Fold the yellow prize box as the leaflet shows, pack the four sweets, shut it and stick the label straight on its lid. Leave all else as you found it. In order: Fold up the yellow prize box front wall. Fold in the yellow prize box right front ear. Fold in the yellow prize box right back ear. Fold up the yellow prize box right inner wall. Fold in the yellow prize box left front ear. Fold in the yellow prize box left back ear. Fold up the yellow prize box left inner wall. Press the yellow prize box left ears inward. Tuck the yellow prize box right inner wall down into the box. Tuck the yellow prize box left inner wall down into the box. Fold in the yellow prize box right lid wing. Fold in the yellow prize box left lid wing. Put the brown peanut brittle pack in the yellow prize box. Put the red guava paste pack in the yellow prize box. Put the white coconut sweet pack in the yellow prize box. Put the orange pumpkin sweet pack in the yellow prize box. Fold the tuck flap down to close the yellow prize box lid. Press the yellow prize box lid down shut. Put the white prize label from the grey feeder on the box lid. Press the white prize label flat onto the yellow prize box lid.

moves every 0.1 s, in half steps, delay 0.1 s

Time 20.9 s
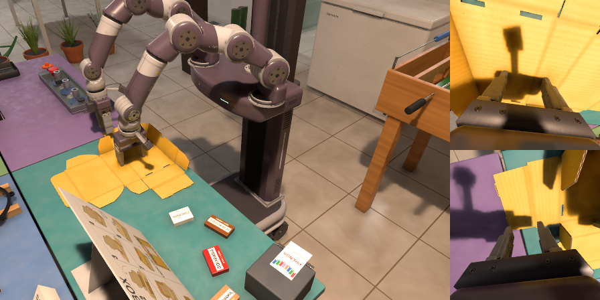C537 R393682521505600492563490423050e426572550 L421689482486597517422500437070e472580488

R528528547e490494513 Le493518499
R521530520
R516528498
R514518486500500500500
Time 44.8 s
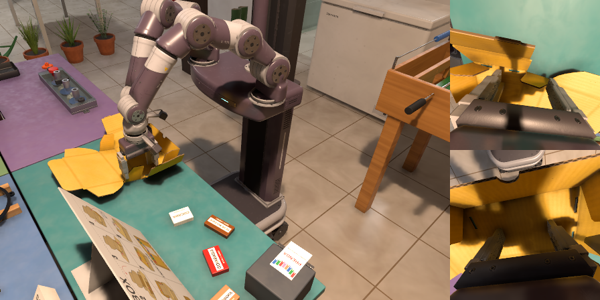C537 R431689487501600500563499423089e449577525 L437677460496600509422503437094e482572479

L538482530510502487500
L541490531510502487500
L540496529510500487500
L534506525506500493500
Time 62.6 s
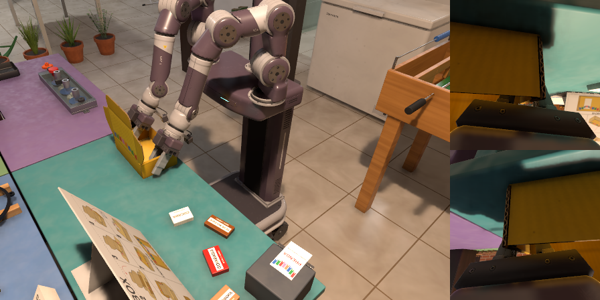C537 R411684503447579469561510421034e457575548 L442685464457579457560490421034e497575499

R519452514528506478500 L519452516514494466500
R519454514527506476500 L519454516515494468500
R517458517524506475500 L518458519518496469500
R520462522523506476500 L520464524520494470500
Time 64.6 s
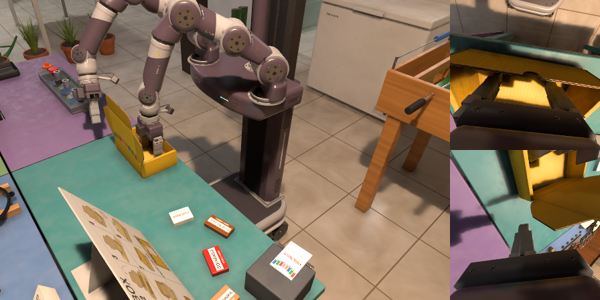C537 R392665499515585449552449431000e424568554 L436689492493600495561500421089e472570501

R552496522498500501500
R551496536498500501500
R553490535497502503500
R559482528498504505500
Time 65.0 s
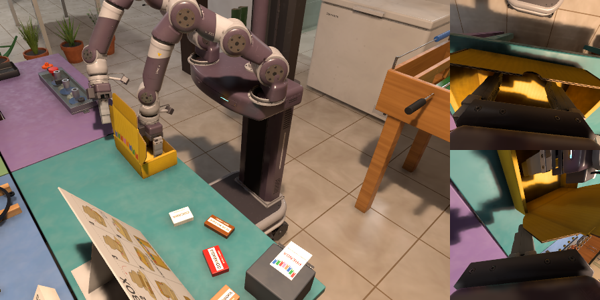C537 R401665504514584447552449432000e429561557 L436689492493600495561500421089e472570501

R563480511496504506500
R558484488494504507500
R543492468494504507500
R528498457492506507500
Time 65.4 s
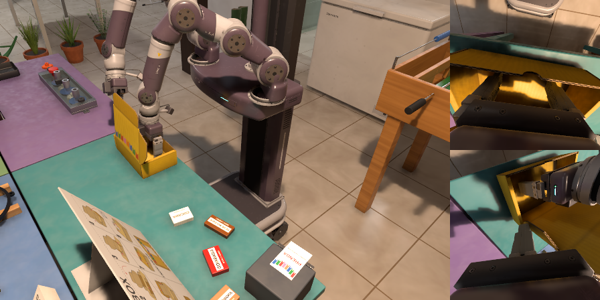C537 R413662504506582443552449431000e437555557 L436689492493600495561500421089e472571500

R511504452492506507500
R498510451494504507500
R487512451496504506500
R480512454
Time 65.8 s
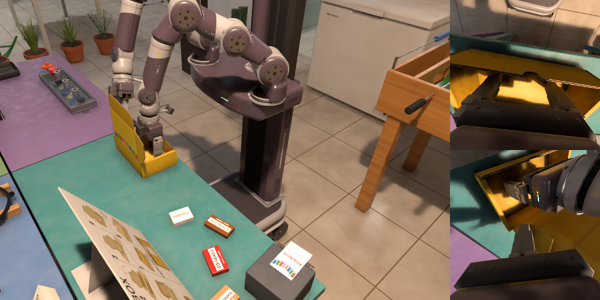C537 R414663495500580440552449432000e439557552 L436689492493600495561500421089e472571501

R493508483502498499500
R523502530508496499500
R533496571515496500500
R525498595522494500500
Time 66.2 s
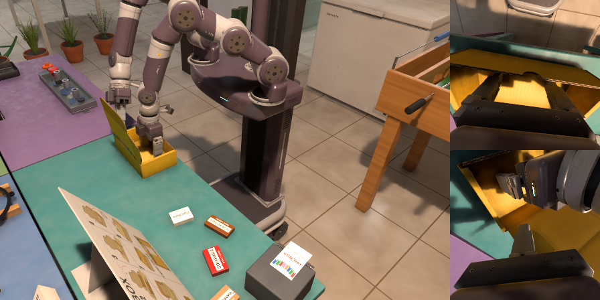C537 R415664496500582443553452430000e440556553 L436689492493600495561500421089e472571501

R513500581522494500500 L502506499
R504502542513496499500 L501480497
R500500511 L503446492504500505500
R503498503 L507418486511500511500
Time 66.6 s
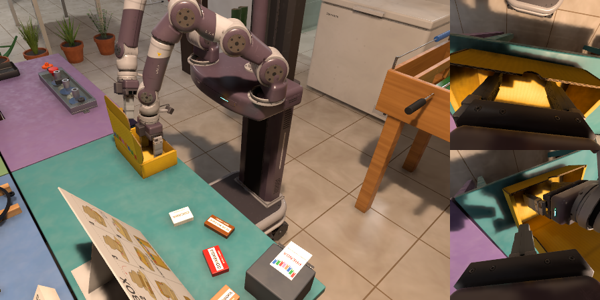C537 R417664509502588452555459427000e441553557 L436687492493600495561501421090e475567500

R521502494510498503500 L524418473517500515460
R544512476524498506500 L539432452518500519460
R556518458529498508540 L545452435518498519460
R555520450529496508540 L547470429516498517460
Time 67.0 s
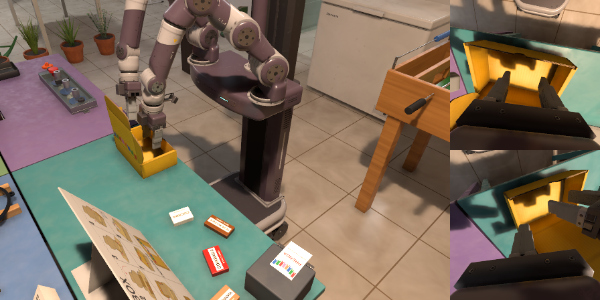C537 R424666505500594465557471423013e447552550 L443670482480598508560519423036e488555492

R551522449526498507540 L543482431514498518464
R546538449529498508540 L544486422514498518500
R543556451531498507537 L544486411516500519500
R529574460527498509500 L523488402517500521500
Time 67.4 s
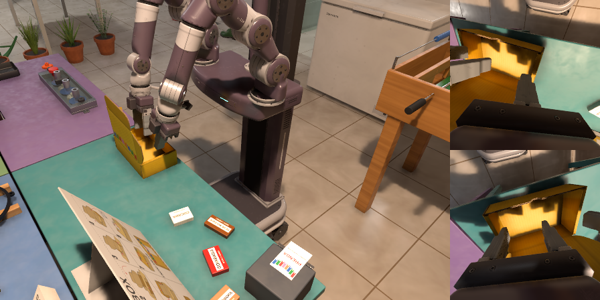C537 R434675494496599486560491421090e453559535 L452667465467592519558536426000e499554478

R518582475519498505500 L490492400517498521500
R510568492510500503500 L455494410513498516500
R503544501 L431496424510498513500
R500526504 L418498462
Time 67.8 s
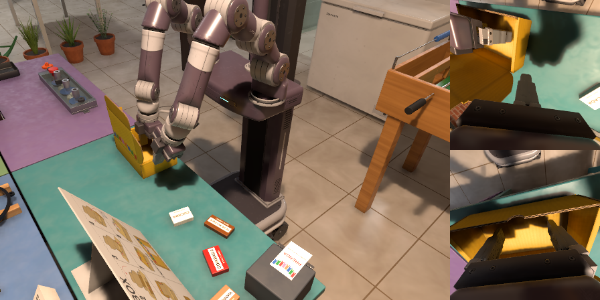C537 R437688490493600496561501420090e454571525 L447666447456586527553549431000e499564465

R500520504 L420502504501500504500
R500522504 L455502533
L502502542
L537498543498498501500
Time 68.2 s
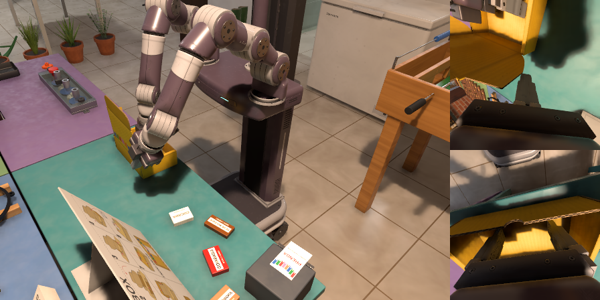C537 R437689490494600495561500421089e454571524 L435666448454584529552552432000e495566466

L546496540497498503500
L546488544497498503500
L539482553497496503500
L519480557496496506500
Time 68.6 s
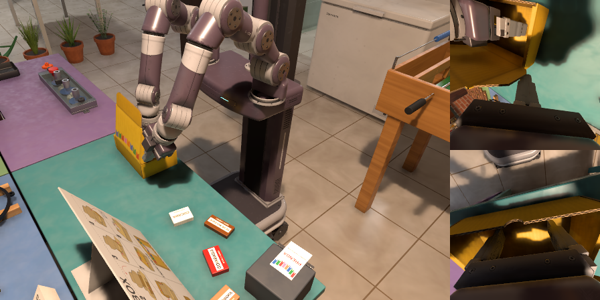C537 R437689490494600495561500421089e454571524 L444664457451583526552552432000e500558472

L494486554495494509500
R500522504 L472494543493494509500
L461500531493494509500
L453504517495494509500
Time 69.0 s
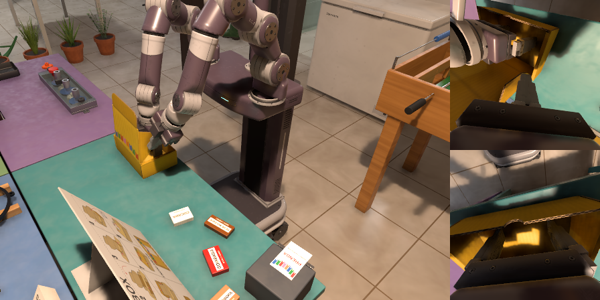C537 R437689490494600495561500421089e454572524 L442662467445581519552551432000e499555479

L448510506496496506500
L448512495497498503500
L455512490
L498506501499500498500
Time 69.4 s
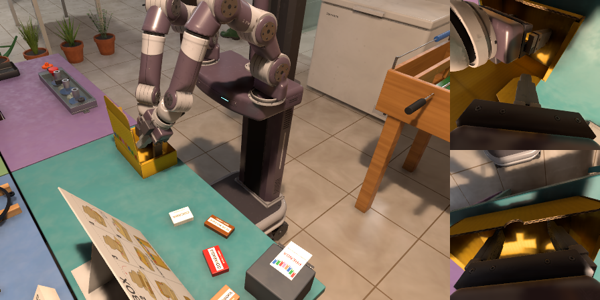C537 R437689490494600495561500421089e454572524 L431665467442580515552551432000e494559480

L549498515499502492500
L586498511496506484500
L599500495493508477500
L572502491494506481500
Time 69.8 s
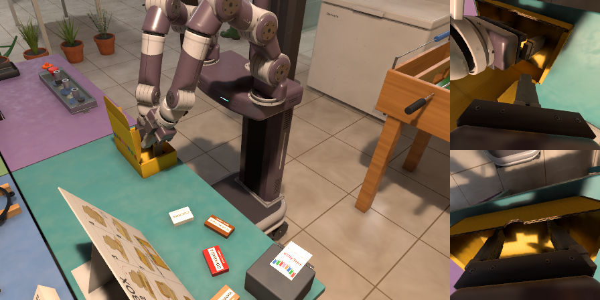C537 R437689490494600495561500421089e454572524 L443664469448584515554546429000e500554481

L532502494
hold
hold
hold
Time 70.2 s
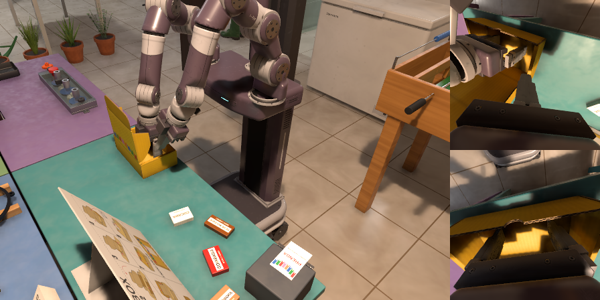C537 R437689490494600495561500421089e454571524 L450665468454588514556541428000e502553481

hold
hold
hold
hold
R500510504 L516502481495514498500
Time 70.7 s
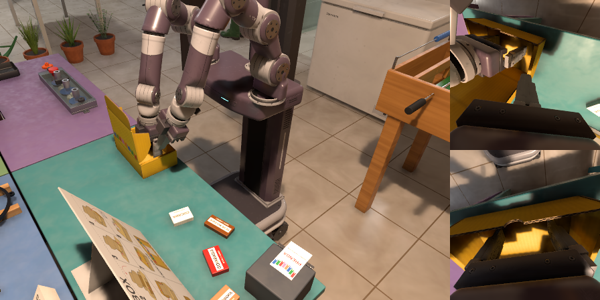C537 R437689490494600495561500421089e454572524 L450665468454588514556541428000e501553481

R500496504 L533506463490528496500
R500466504497500497500 L543508452490536496500
R500434506491500495500 L547508451489536494500
R507412512489500494500 L550506452487536494500
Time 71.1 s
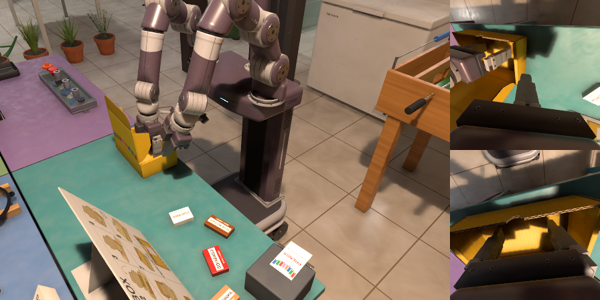C537 R437682490496600492561496421090e454566528 L458666458461590518539534414000e505554475

R509410522488500492500 L550508452487534494500
R491430547490500491500 L548510448487534494500
R470458570490500491460 L548510448487536494540
R454478585490500491460 L548510448486536493540
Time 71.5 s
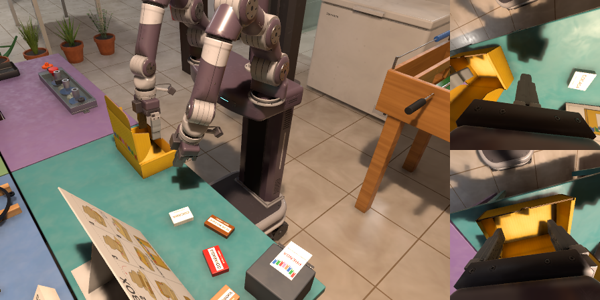C537 R435668499501599484561486422078e454554542 L468668447468593519516525404000e508556468

R447486588490500491460 L548508448484536493540
R447490588490500491460 L548508448485534495535
R446490586490500491462 L549510450487534494500
R446490586492500490500 L549510450487536494500
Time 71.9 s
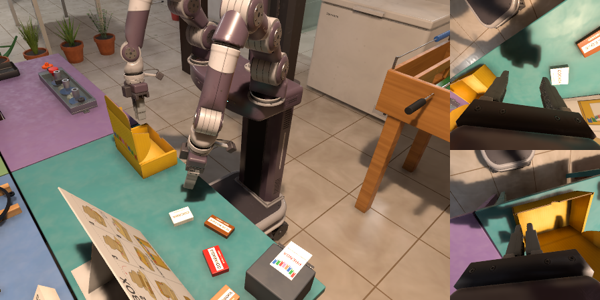C537 R424665516508597476560476423000e445550555 L478670436476596517492515402066e512559463

R447492584492500490500 L548510448487536494500
R456494572490500491500 L548508448487534494500
R467494556491500493500 L548510448486534493500
R481496533 L550508448484536493500
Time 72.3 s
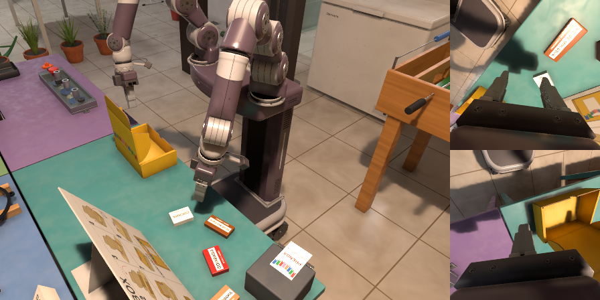C537 R414663530514594468558467426000e438550565 L489672425484598513468508406066e515562458

L548508448487536494500
R499500503500500500500 L540506456487534494500
R501500502 L532506466487532494500
L517502483490522497500
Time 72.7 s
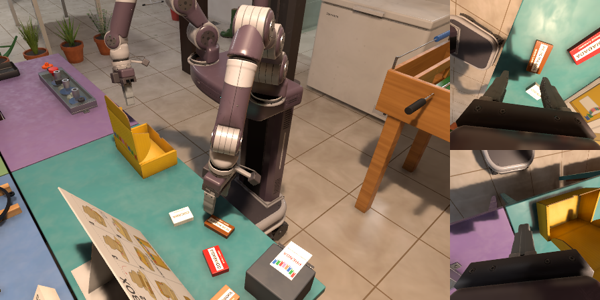C537 R413663532514594468558466426000e437550567 L497674416491599508445501416066e518564455

hold
hold
hold
hold
hold
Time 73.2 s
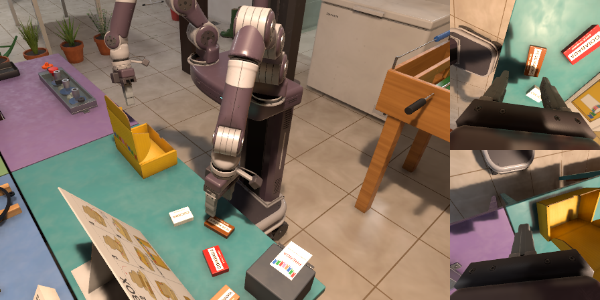C537 R413663532514594468558466426000e437550566 L498674415491599506442500419066e518564454

R501498504
L501498504
hold
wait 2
B501504500
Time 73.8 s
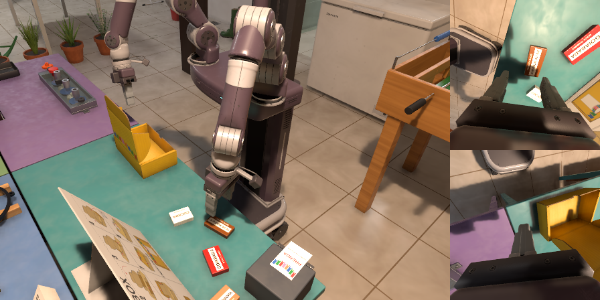C537 R413663532514594468558466426000e437550567 L498674415491599506442500418066e518564455

B504514500
B506525500
L504502494 B507527500
B504517500
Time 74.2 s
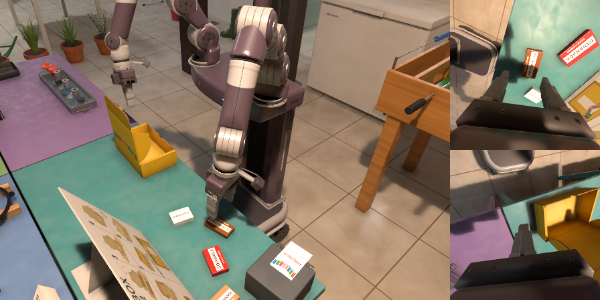C537 R417663524514594468558466426000e440550559 L501674407491599506442500419066e521564447

hold
hold
hold
hold
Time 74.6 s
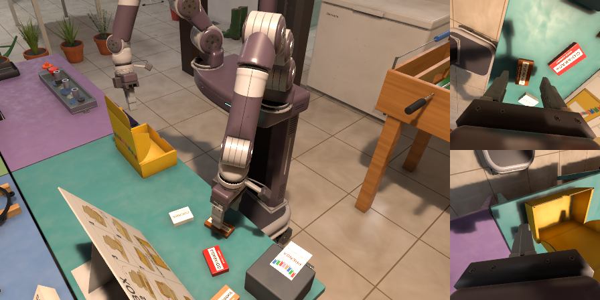C537 R417663524514594468558466426000e441550558 L502673407491599506442500419066e522564446

hold
hold
hold
hold
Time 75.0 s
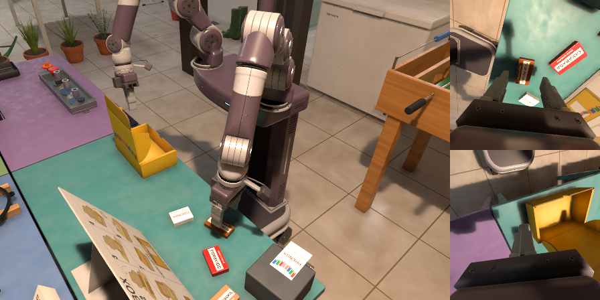C537 R417663523514594468558466426000e441550558 L502674406491599506442500418066e522564446

L493528505
L488560507
L488566507
L493552505
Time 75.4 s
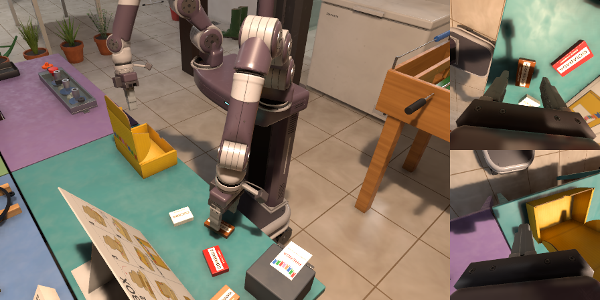C537 R417663523514594468558466426000e441550558 L500682407491599507442500419066e519570442

L497534503
L500520504
hold
hold
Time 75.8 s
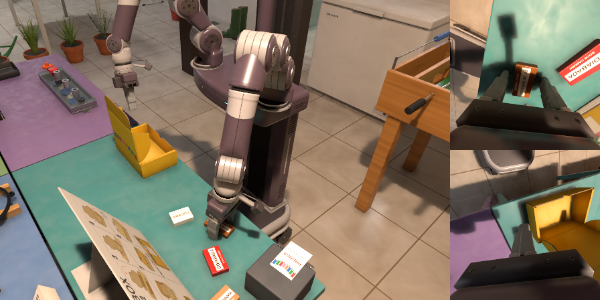C537 R417663523514594468558466426000e441550558 L499689407491599506442500419066e518574440

L500498500
L501498502499500498470
L501498502
hold
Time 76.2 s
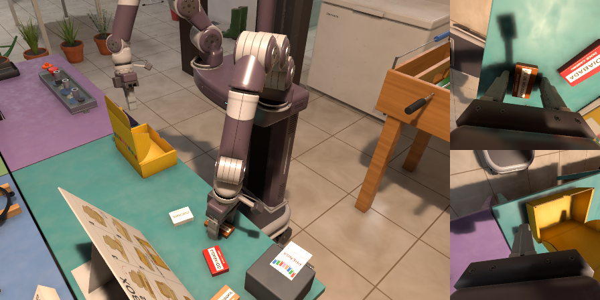C537 R417663523514594468558466426000e441550558 L499689407492599506442500418039e518574440

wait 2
L501498502500500500496
L501492502
L501480502
L501460502
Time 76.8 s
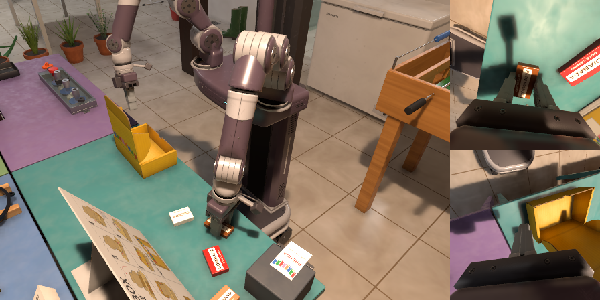C537 R417663523514594468558466426000e441550558 L499688407492599506442500418039e518573441

L501440502
L501428502
L501432502
L501450502
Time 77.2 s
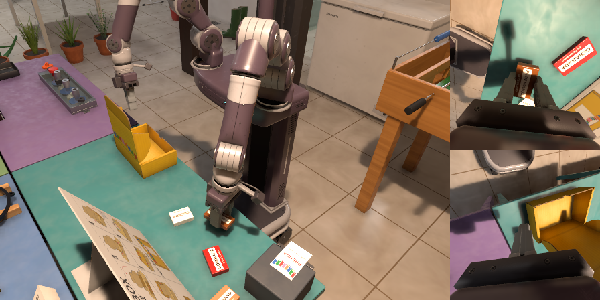C537 R417663523514594468558466426000e441550558 L499676407492600506442500418039e520564446

L501476502
hold
L500498500
hold
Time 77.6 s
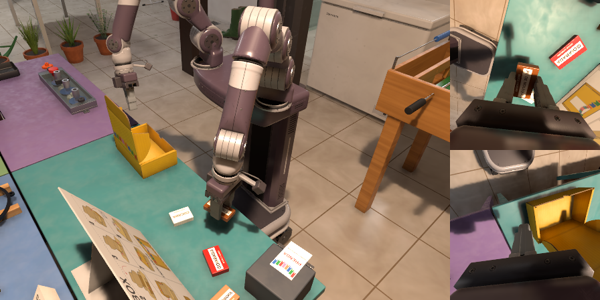C537 R417663523514594468558466426000e441550558 L499672407492599506442500419039e521563447

L493496514498492501500
L479496534498476501500
L462496556500464500500
L450496574501460502500
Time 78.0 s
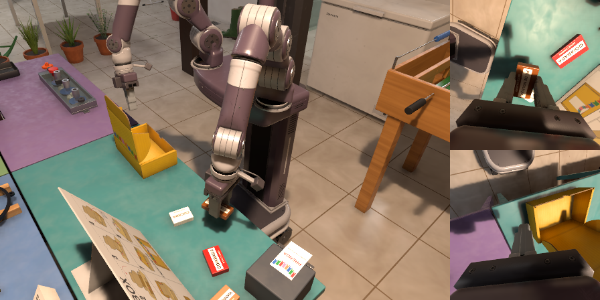C537 R417663523514594468558466426000e441550558 L496672412491600504452500412039e518560451

L443496583501462502500
L441496588501462502500
L441494588502460499500
L441494588502460499500
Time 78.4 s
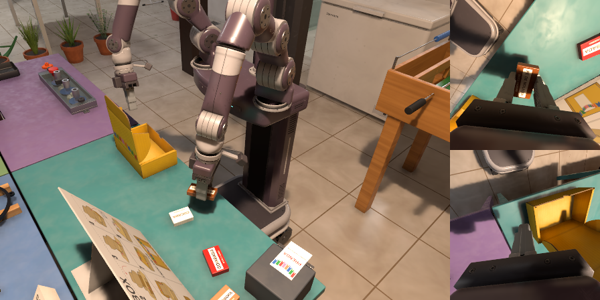C537 R417663523514594468558466426000e441550558 L484671429490599501479499402039e511556462

L440496587501460502500
L438496587501460502500
L438496587501462502500
L440494587503462501500
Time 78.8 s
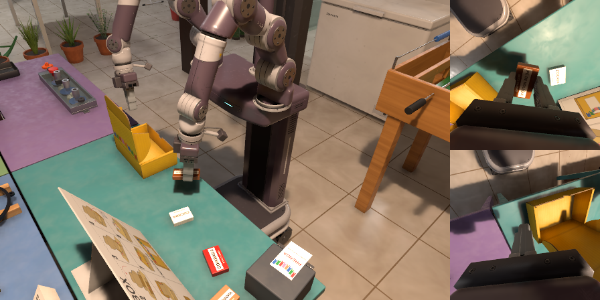C537 R417663523514594468558466426000e441550558 L470671449490599498511499401039e503553473

L440494587501460502500
L440496587501460502500
L438496587501460502500
L438496587503460501500
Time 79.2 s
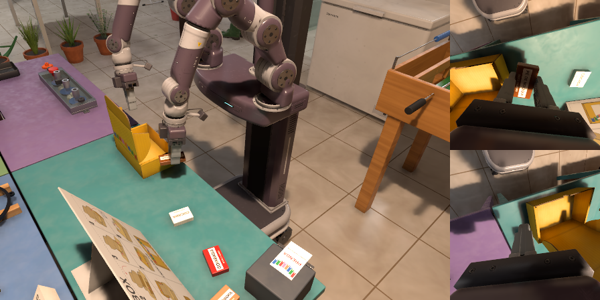C537 R417663523514594468558466426000e441550558 L458670465491599495536499407039e496553485

L437496584503464501500
L433498581501466502500
L431512554501474502500
L434536512
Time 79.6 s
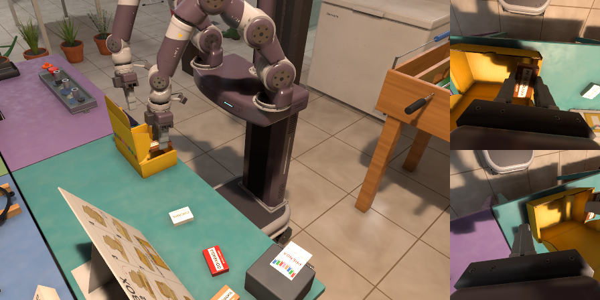C537 R417663524514594468558466426000e441550558 L443670483492599493561499420039e488557494

L448554484
L475560480
L495556487
L502546495
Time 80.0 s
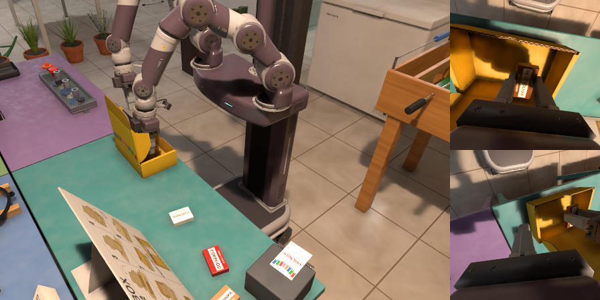C537 R417663523514594468558466426000e441550558 L436681480492599494561500421039e480568492

L502536499
L502524499
L502514499
L502504499
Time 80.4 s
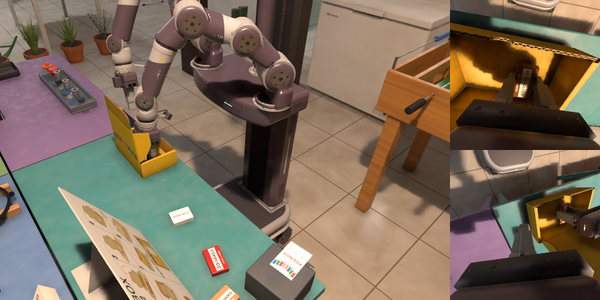C537 R417663524514594468558466426000e441550558 L436688480492599493561500421039e477572491

L503500501500500500513
hold
hold
L502498499
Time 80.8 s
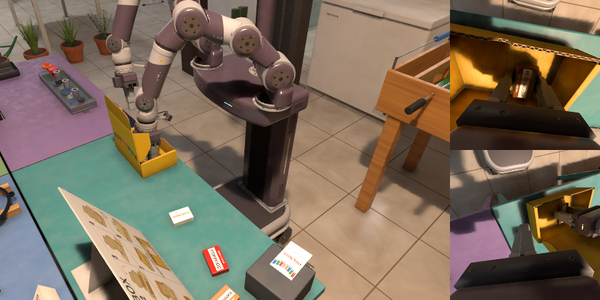C537 R417663524514594468558466426000e441550558 L436689480492599493561500421052e477572491

L502492499
L502480499
L503460503
L505436507
L519426516
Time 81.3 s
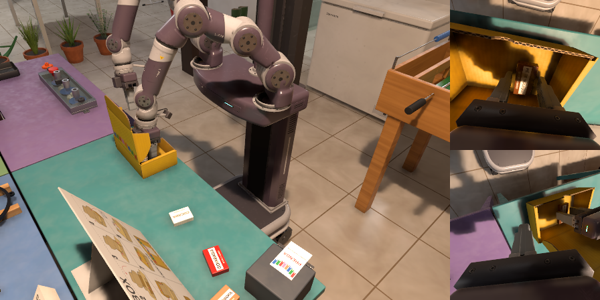C537 R417663523514594468558466426000e441550558 L436683480492599493561500421052e481567492

L543426526
L561444506
L565470463
L561492426
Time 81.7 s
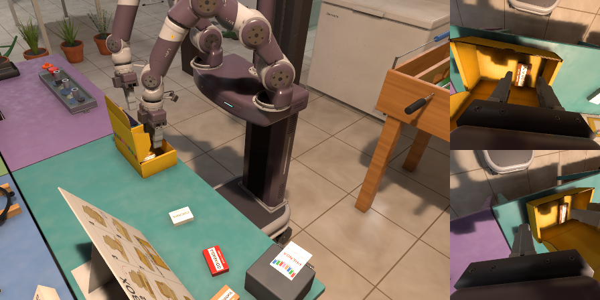C537 R417663524514594468558466426000e441550558 L446669480491599493561500421052e491556493

L556500409500496500500
L551502406500488500500
L551502406499474498500
L550504404499464498519
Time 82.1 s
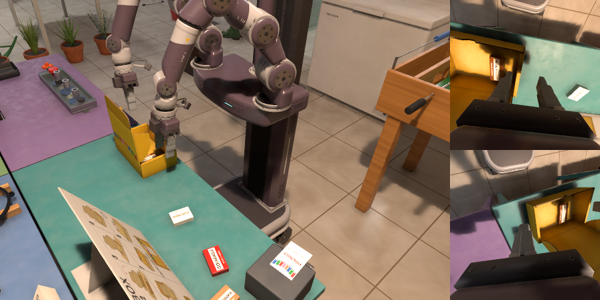C537 R417663523514594468558466426000e441550558 L457670461492599493568501427052e497554482

L550504404497460499500
L550504404497460499500
L550504404497460499500
L549504403500460500500
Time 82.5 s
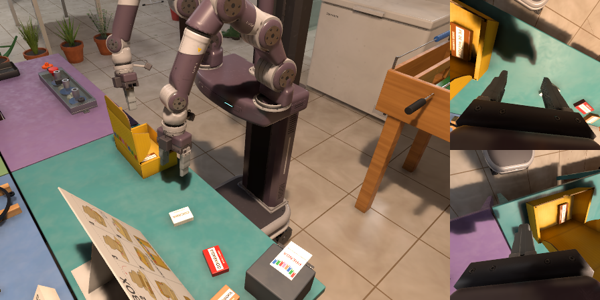C537 R417663523514594468558466426000e441550558 L467671441494599491586500449071e501556471

L550504404500460500500
L550504404497460499500
L550502404497460499500
L547502403497460499500
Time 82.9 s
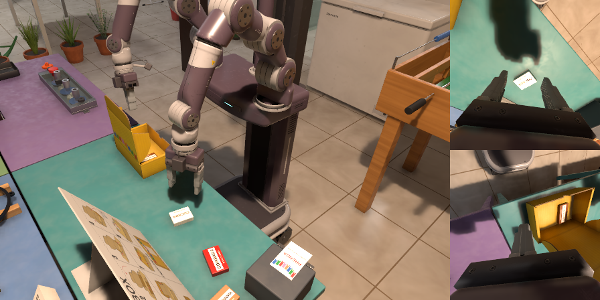C537 R417663523514594468558466426000e441550558 L477672421497600491597501475071e506560460

L549504403497460499500
L550504404497460499500
L550502404498460501500
L548504405498460501500
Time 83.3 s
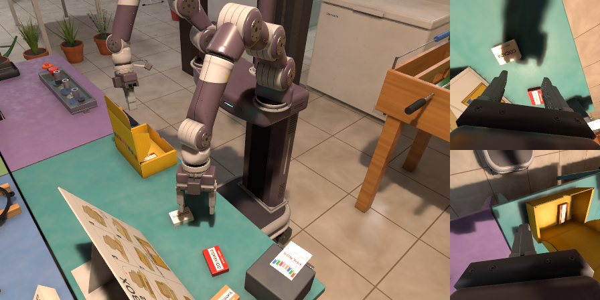C537 R417663523514594468558466426000e441550558 L487673401500600490600500503071e511565450

L548504405497460499500
L545504413497460499500
L537502427497460499500
L527500450500468500500
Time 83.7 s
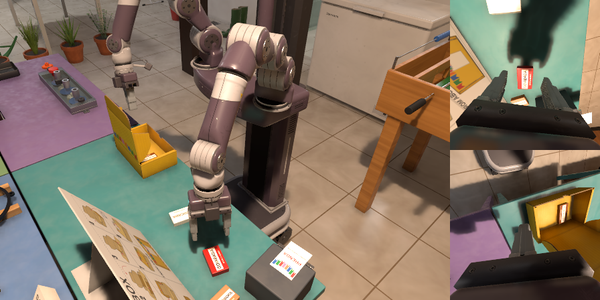C537 R417663523514594468558466426000e441550558 L496674384503599490595500532071e515574440

hold
L505498496497496499500
hold
hold
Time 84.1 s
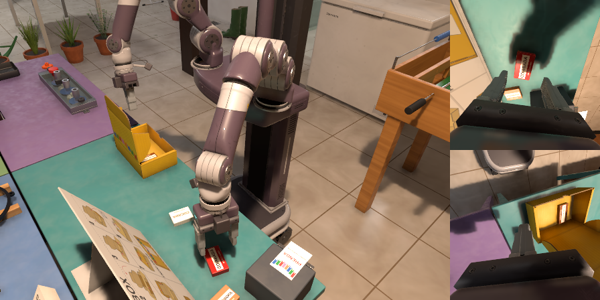C537 R417663523514594468558466426000e441550558 L497674381504599490592500538071e516576439

hold
L496532501
L493564503
L494570502
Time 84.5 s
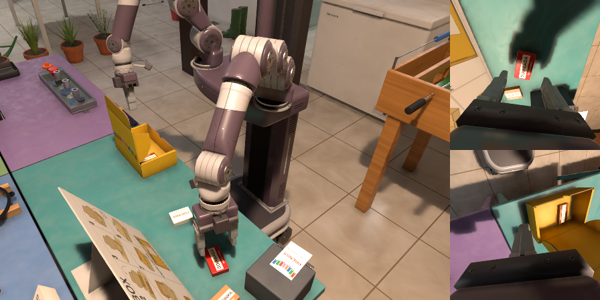C537 R417663523514594468558466426000e441550558 L497678381504599490592500538071e515580437

L499552498
L502534499
L503520501
hold
